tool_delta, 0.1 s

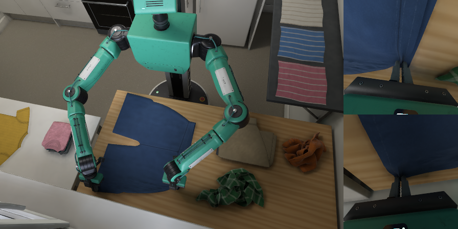R -526 1186 148, -11 88 -46, 97 0 -23, 5. L -94 1186 157, -4 98 -18, 97 0 -23, 6. Base. Camera 1984, -9 90 43, 100 9 0

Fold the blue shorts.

R499500486500500499502 L502500489500501500501 B500500500
